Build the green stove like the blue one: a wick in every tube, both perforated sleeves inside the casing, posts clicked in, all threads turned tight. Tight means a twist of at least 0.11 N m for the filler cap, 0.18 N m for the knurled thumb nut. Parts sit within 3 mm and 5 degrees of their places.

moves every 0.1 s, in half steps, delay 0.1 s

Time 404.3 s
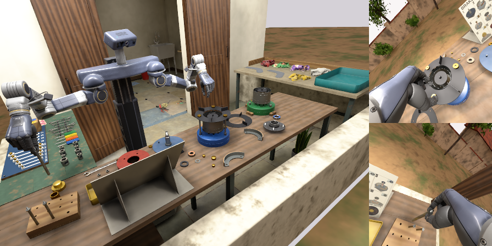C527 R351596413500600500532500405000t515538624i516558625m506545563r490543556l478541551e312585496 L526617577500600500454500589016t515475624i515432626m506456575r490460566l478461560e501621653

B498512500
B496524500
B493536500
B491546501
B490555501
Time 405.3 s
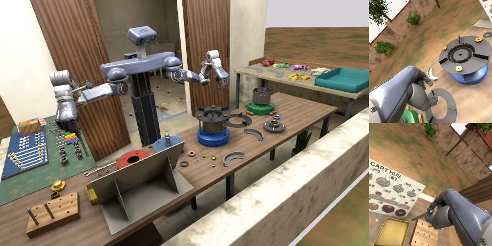C527 R385596444500600500532500405000t515538624i516558625m506545563r490543556l478541551e348585529 L559617609500600500454500589016t515475624i515432626m506456575r490460566l478461560e537621686

B491546501
B493537500
B495525500
R493504496501500498500 B498513500
R493504496 B499505500
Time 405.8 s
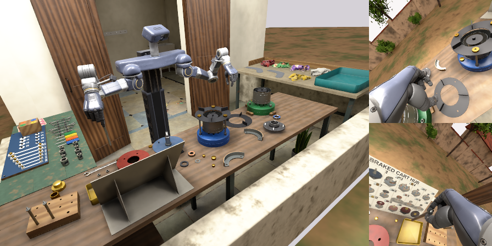C527 R402595459499600500532500405000t515538624i516558625m506545563r490543556l478541551e361586541 L575617624500600499454500589016t515475624i515432626m506456575r490460566l478461560e550621699

B499507500
B498516500
B496526500
B495534500
B494541501
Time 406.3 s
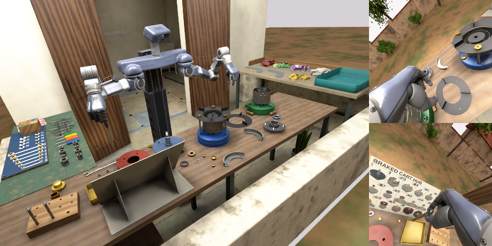C527 R406596463501600501532500405000t515538624i516558625m506545563r490543556l478541551e369586548 L580617628501600500454500589016t515475624i515432626m506456575r490460566l478461560e557621706

B493547500
B492553500
B492558500
B491562500
B490565500
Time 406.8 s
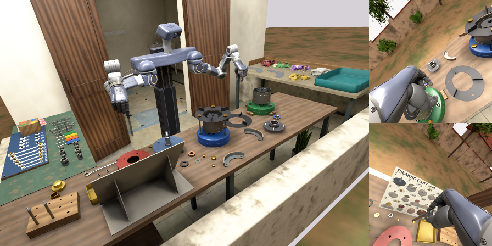C527 R428596482500600500532500405000t515538624i516558625m506545563r490543556l478541551e392586567 L601617647500600500454500589016t515475624i515432626m506456575r490460566l478461560e580621725

B490568501
B490569501
B490569500
B490568500
B490567500
